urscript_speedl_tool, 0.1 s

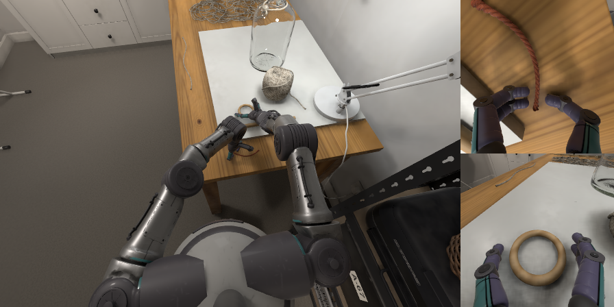R 65 630 545, -43 47 77, 84 -11 53, 81, tips 0 -47 96, 8 46 97, -8 46 97. L 15 661 358, 3 100 6, -45 7 -89, 16, tips 0 14 84, 8 -13 85, -8 -13 85. Camera 1412, 0 88 47, 100 0 0

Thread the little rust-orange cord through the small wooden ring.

speedl(in_tool([0.000, 0.000, 0.000, 0.00, 0.00, 0.00]), a=5) # right
rq_move(7) # right
set_thumb([0.000, 0.000, 0.000]) # right
set_index([0.000, 0.000, 0.000]) # right
set_middle([0.000, 0.000, 0.000]) # right
speedl(in_tool([0.002, 0.005, 0.022, 0.00, 0.00, 0.00]), a=5) # left
rq_move(207) # left
set_thumb([0.000, 0.000, 0.000]) # left
set_index([0.000, 0.000, 0.000]) # left
set_middle([0.000, 0.000, 0.000]) # left
